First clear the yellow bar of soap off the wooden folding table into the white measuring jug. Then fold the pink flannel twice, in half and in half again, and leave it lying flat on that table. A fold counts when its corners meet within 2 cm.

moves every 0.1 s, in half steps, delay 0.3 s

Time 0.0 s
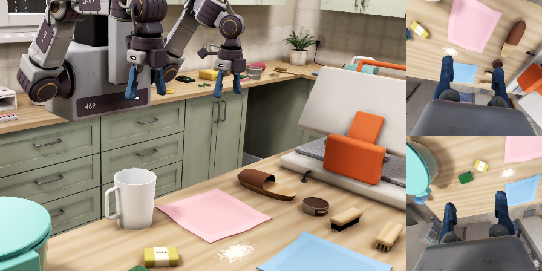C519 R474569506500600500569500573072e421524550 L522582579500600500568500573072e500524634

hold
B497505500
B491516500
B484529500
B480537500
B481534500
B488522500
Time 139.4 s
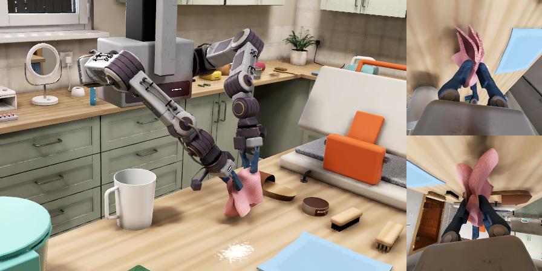C519 R534646566561577518440531573009e453563565 L544639577515594471560468427006e541556643

R499490477452516494500 L508510479460508485500
R499490477452516494500 L508510479459508483500
R499490477450516492500 L508510479459508483500
R499490477452514494500 L507510481461508483500
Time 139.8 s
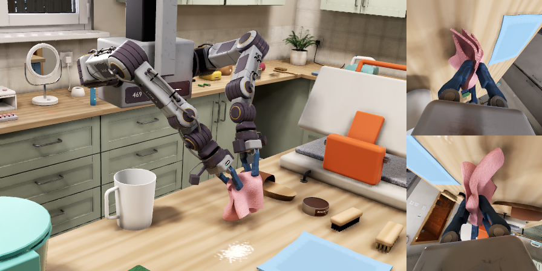C519 R534645562564576492447552567009e456558569 L545640573521585451554448433006e545557646

R500492485465510494500 L505508488471506488500
L504504493483502493490
hold
L502500499
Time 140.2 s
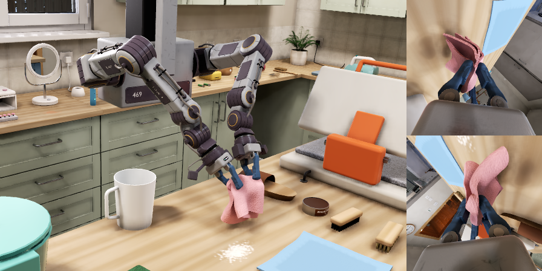C519 R533644559565570470454568557009e460557573 L546642570524572435547432443006e547560646

hold
hold
hold
R499500498
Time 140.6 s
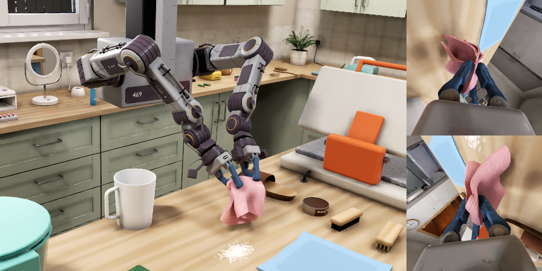C519 R533643558565566463456573552009e462557574 L546642569526566429544427448004e548561647

hold
hold
hold
hold
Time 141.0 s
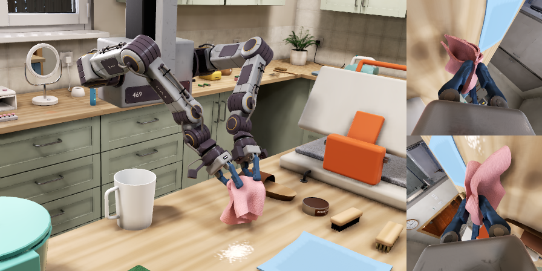C519 R534643558565566463456573552009e462557574 L546642569526566429544427448004e548561647

hold
hold
hold
hold
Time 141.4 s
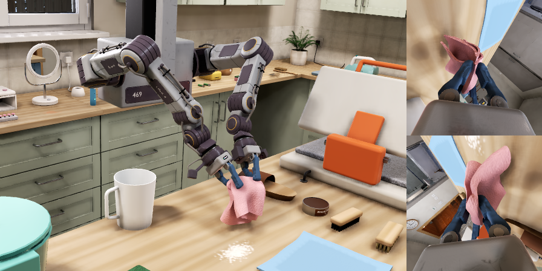C519 R533643557565566463456573552009e462557574 L546642569526566429544427448004e548561647

R499498502501500502500 L498500501501500502500
R494494508511500509500 L494494508511500509500e507494508
R488490514523500520500 L488490514523500520500
R483486520533500527500 L483484520533500527500
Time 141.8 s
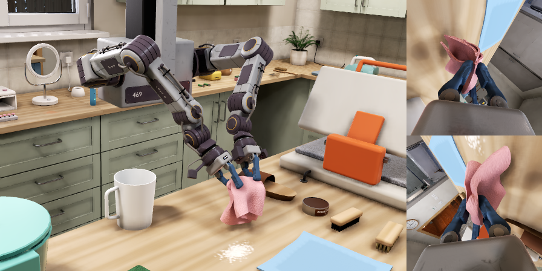C519 R533643557565566463456573552009e462557574 L546642569526566429544427448004e548561647

R480484523537500531500e480474498 L482484522539500532500
R478482525539500532500e480478496 L480482523539500532500
R478482525540500534500 L480480525540500534500
R478480525540500534500 L478480525540500534500
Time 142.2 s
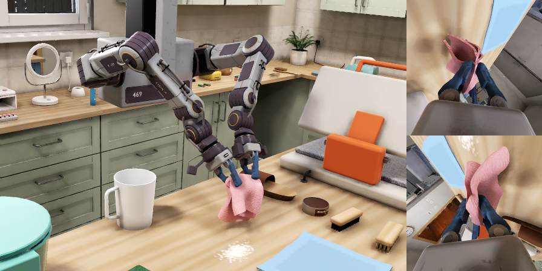C519 R532641560558576471449562560009e460553574 L544641571518576438551438440004e549558648

R477482526540500534500 L478480525540500534507
R478482525539500532500 L480482523539500532500
R479482521534500529500 L481482520534500529512
R486488515525500520500 L488486514525500520500
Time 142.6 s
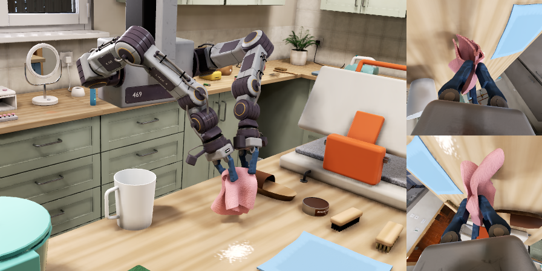C519 R528639564543590489440538571009e458550574 L541638575503590456560463429004e548555649

hold
R497498505
L498500501501500502515
hold
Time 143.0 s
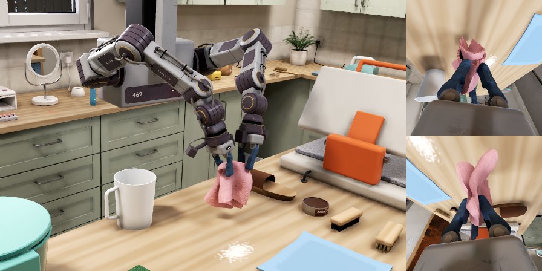C519 R525636567530595505437516576009e458550575 L539635578490595472564484424016e546555647

R500500500501500502500
hold
L500500500500500500514
hold
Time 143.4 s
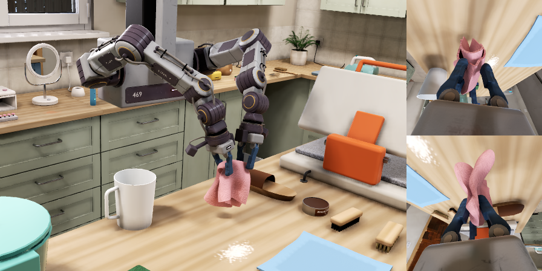C519 R525636567529595506436515576009e458550575 L538635578489596473564486424031e546555647

hold
hold
L500500500500500500515
hold
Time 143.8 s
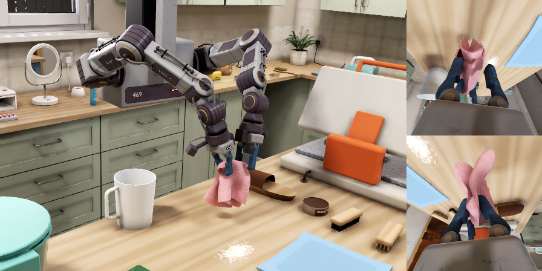C519 R525636567528596506436514576009e458550575 L538635578489596473564486424043e546555647

hold
hold
hold
hold
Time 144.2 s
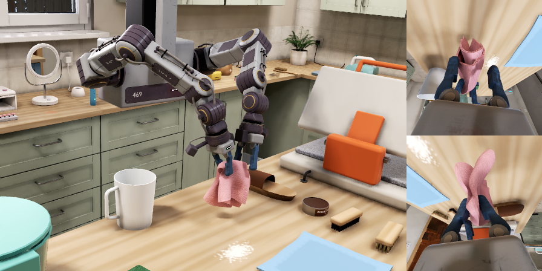C519 R525636567528596506436514576009e458550575 L538635578489596473564486424060e546555647

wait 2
L504510505501500502504
L507520510500502506508
L510528514500502508500
L511530515499502511509
L509530516499500511500
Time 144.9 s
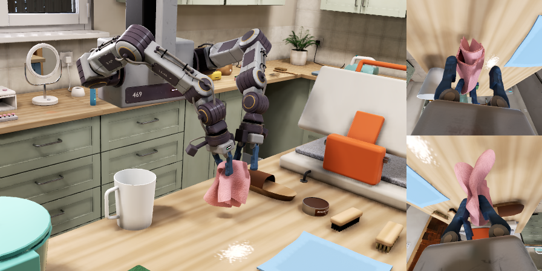C519 R525636567528596506436514576009e458550575 L538636579488596473564486424061e547556648

L509530516499500511500
L507522510
hold
hold
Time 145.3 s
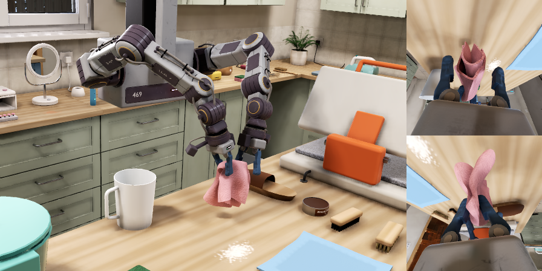C519 R525636567528596506436514576009e458550575 L540640581483595473564490424072e550559650

hold
hold
hold
L498502501500500500487
